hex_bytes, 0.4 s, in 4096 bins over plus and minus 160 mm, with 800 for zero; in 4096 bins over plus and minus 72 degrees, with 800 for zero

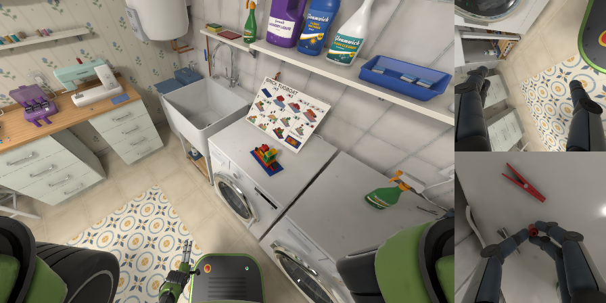R 913 709 184, 1 100 0, -71 0 -70, 2, tips 0 -9 145, 12 15 148, -12 4 145. L -222 1083 96, 0 69 72, 0 72 -69, 126, tips 0 75 145, 12 -74 147, -12 -74 147. Base. Head 0 52. Camera 1595, 0 78 62, 100 0 0

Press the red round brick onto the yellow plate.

8098066ED800800800FFF8008008008007FE7F38008017F1800800800800800800000800800800800800800800800800800800800800800
